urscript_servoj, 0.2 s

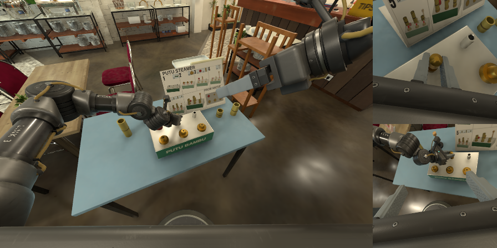R joints 147 47 -97 143 -47 11 -13, 381 -117 481, 45 58 -68, 68 -71 -16, 110. L joints 84 22 -103 106 -42 -48 -49, 612 47 136, 68 -30 -66, -41 -91 0, 21. Torso joints 735. Base. Camera 125 0 647, 65 0 -76, -1 -100 0
servoj([2.5685, 0.8271, -1.7007, 2.5045, -0.8244, 0.1925, -0.2355]) # right
rq_move(0) # right
servoj([1.4662, 0.3920, -1.8023, 1.8544, -0.7286, -0.8397, -0.8562]) # left
rq_move(207) # left
set_torso([0.735])
set_base([0.000, 0.000, 0.0000])

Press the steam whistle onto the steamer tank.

servoj([2.5689, 0.8268, -1.7006, 2.5003, -0.8248, 0.1961, -0.2378]) # right
servoj([1.4711, 0.3891, -1.7982, 1.8505, -0.7495, -0.8218, -0.8445]) # left
rq_move(254) # left
set_base([0.000, 0.000, -0.0003])
